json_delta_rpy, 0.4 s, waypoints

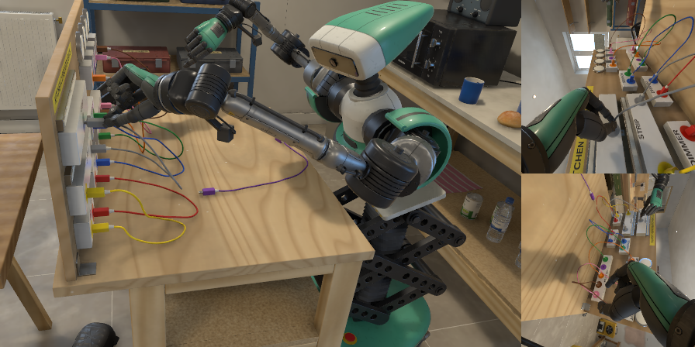R 554 -264 184, 66 -25 -71, 35 94 0, 18, tips 15 24 124, 16 70 126, 6 43 74, -10 40 66, -21 39 60. L 755 252 240, 81 -16 -57, 1 97 -26, 0, tips 17 -37 124, 17 -50 125, 6 -44 67, -10 -40 59, -21 -40 53. Base. Camera 716 1015 569, -26 -83 -50, -96 25 9

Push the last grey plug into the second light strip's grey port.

{"right": {"position": {"x": 1.9, "y": 0.0, "z": -1.0}, "rotation": {"roll": 0.0, "pitch": 0.1, "yaw": 0.0}, "thumb": {"thumb_x": -0.2, "thumb_y": 0.0, "thumb_z": 0.0}, "index": {"index_x": -0.1, "index_y": -0.3, "index_z": -0.1}, "middle": {"middle_x": 0.0, "middle_y": 0.1, "middle_z": 0.1}, "little": {"little_x": -0.1, "little_y": 0.3, "little_z": -0.7}}, "left": {"position": {"x": 5.3, "y": 1.2, "z": -2.8}, "rotation": {"roll": 0.0, "pitch": -0.1, "yaw": 0.2}, "thumb": {"thumb_x": -1.1, "thumb_y": -6.1, "thumb_z": -2.0}, "index": {"index_x": 1.0, "index_y": 5.0, "index_z": -2.0}, "middle": {"middle_x": 0.0, "middle_y": -0.1, "middle_z": 2.4}, "ring": {"ring_x": 0.0, "ring_y": -1.4, "ring_z": 2.8}, "little": {"little_x": -0.2, "little_y": -0.5, "little_z": 2.9}}}
